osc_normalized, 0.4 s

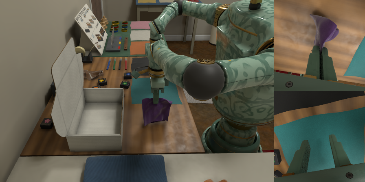R 415 -257 102, 0 0 -100, -100 1 0, 36. L 443 99 129, -1 0 -100, -1 -100 0, 3. Base. Camera 527 785 648, -1 -82 -57, -100 1 0

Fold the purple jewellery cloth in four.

[0.000, 0.000, 0.000, 0.000, 0.000, 0.000, 0.35, 0.003, 0.104, -0.083, -0.112, 0.003, -0.002, 0.92, 0.000, 0.000, 0.000]
